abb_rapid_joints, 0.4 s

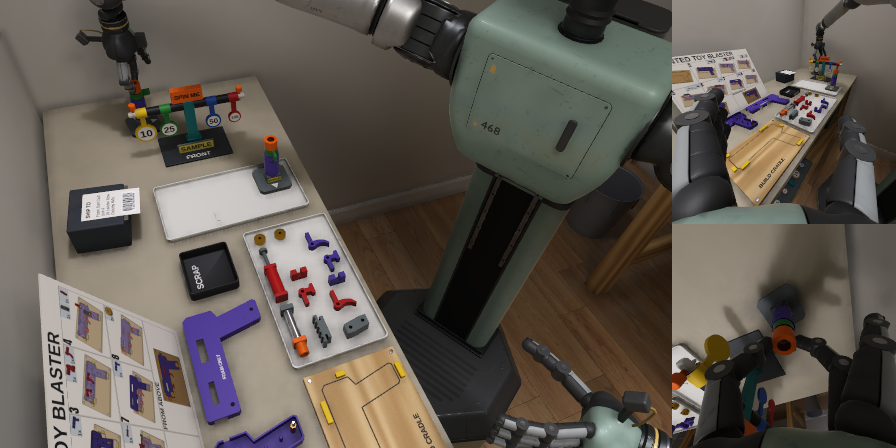R joints -57 114 -36 36 9 67 -105, 294 -884 134, -4 -1 -100, -73 -68 4, 22, tips 0 -20 143, 23 91 139, 0 19 145, -23 91 139. L joints 5 57 0 110 -57 44 126, 464 193 242, 13 -99 -7, -99 -13 -10, 126, tips 0 76 145, 23 -74 147, 0 -74 147, -23 -74 147. Torso joints 739. Base. Camera 873 138 893, -55 -36 -75, -62 78 7
T_ROB_R: MoveAbsJ [-57.3,114.1,-36.4,36.1,8.7,66.8,-105.5], vmax, fine, tool0;
T_ROB_R: g_MoveTo 21.7;
T_ROB_R: Set_thumb [0.0,-20.5,143.4];
T_ROB_R: Set_index [23.0,90.7,138.8];
T_ROB_R: Set_middle [0.0,18.9,145.3];
T_ROB_R: Set_ring [-23.0,90.7,138.7];
T_ROB_L: MoveAbsJ [4.6,57.0,-0.5,109.7,-57.1,44.0,126.0], vmax, fine, tool0;
T_ROB_L: g_MoveTo 126.1;
T_ROB_L: Set_thumb [0.0,75.7,144.9];
T_ROB_L: Set_index [23.0,-74.1,146.5];
T_ROB_L: Set_middle [0.0,-74.1,146.5];
T_ROB_L: Set_ring [-23.0,-74.1,146.5];
Set_torso [738.5];
Set_base [0.0,0.0,0.0];

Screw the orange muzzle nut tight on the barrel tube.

T_ROB_R: MoveAbsJ [-58.0,113.8,-28.6,35.9,-8.9,66.5,-78.5], vmax, fine, tool0;
T_ROB_R: g_MoveTo 6.9;
T_ROB_R: Set_thumb [0.0,10.4,126.7];
T_ROB_R: Set_index [23.0,84.2,142.5];
T_ROB_R: Set_middle [0.0,-28.9,113.3];
T_ROB_R: Set_ring [-23.0,80.3,144.3];
T_ROB_L: MoveAbsJ [4.8,57.0,-0.6,109.8,-57.1,43.8,126.1], vmax, fine, tool0;
Set_base [0.1,-0.1,0.0];
